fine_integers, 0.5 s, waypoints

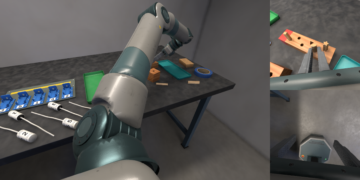R 517 79 987, 0 0 -100, 0 -100 0, 128. L 456 839 913, -53 46 -71, 66 75 -1, 16. Camera 82 86 1272, 24 76 -60, 95 -31 0
51653,7918,98722,31393,-1,-33,12800,45579,83944,91305,-8466,-22253,-3412,1593

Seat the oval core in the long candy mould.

51651,7915,98718,31404,-1,-17,12800,45545,83881,90919,-8378,-22333,-3423,3093
